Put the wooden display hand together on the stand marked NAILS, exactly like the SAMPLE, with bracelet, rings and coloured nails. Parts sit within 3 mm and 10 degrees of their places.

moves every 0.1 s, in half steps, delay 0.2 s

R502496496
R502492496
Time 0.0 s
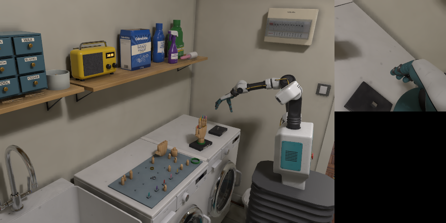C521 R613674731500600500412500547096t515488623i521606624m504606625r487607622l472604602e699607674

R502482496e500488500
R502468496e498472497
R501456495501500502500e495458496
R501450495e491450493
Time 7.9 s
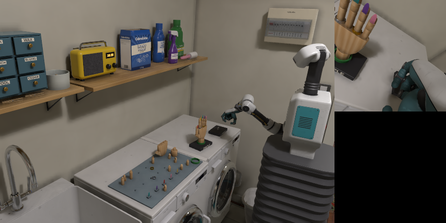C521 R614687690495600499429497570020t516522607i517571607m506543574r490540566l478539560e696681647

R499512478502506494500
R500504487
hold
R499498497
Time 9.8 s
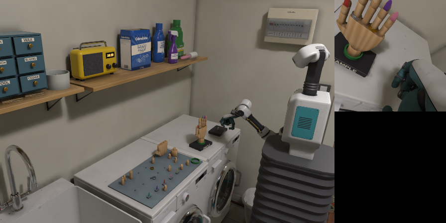C521 R609691680499600500432500573020t516522607i517571607m506543574r490540566l478539560e682688629

R493498497 B525551525
B527557528
B527559529
B527559529
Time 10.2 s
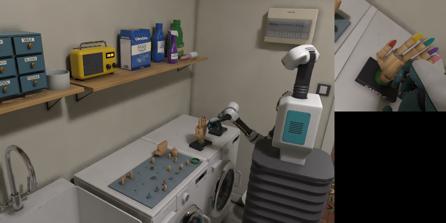C521 R581691661500600500427500568020t516522607i517571607m506543574r490540566l478539560e660689616

B527558528
B525554526
B523549524
B519542520
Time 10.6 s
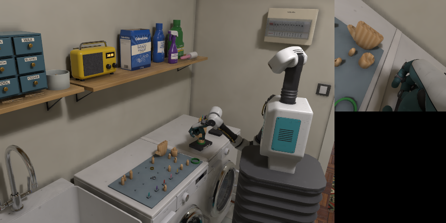C521 R551691635500600500421500562020t516522607i517571607m506543574r490540566l478539560e634688598

B516534516
B512523512
B507514507
hold
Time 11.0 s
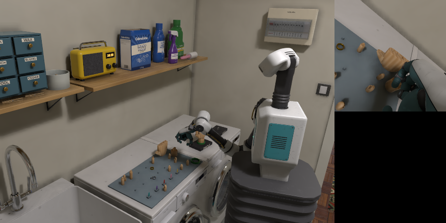C521 R532691616500600501418500557020t516522607i517571607m506543574r490540566l478539560e616688583

hold
hold
hold
hold
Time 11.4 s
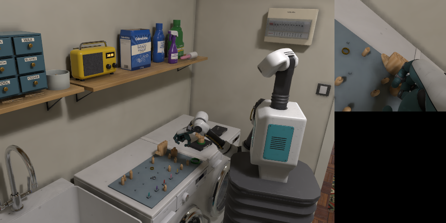C521 R530691614500600500418500557020t516522607i517571607m506543574r490540566l478539560e612688580

hold
hold
hold
hold
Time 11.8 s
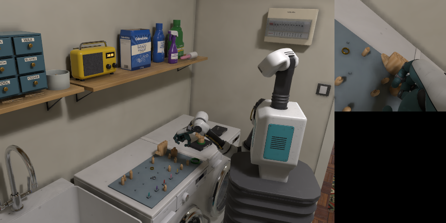C521 R530691614500600500418500557020t516522607i517571607m506543574r490540566l478539560e612688580

R496486492500492500500
R485478483500482500500
R472478474500468500500
R463486466500454500500
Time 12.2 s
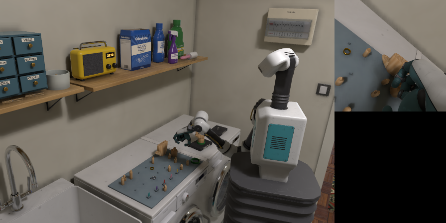C521 R529690613500600500415500553020t516522607i517571607m506543574r490540566l478539560e611688580

R459494461500448500500
R457500460500446500500
R457506460500446500500
R459508461499446502500
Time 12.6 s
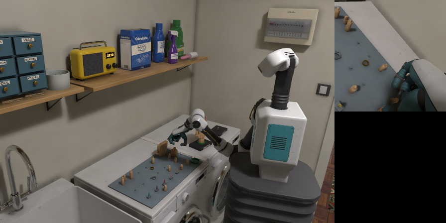C521 R521688607500600500403500523020t516522607i517571607m506543574r490540566l478539560e606687581

R459510461499446502500
R458512462499448502500
R457516460500448500500
R459518461500448500500
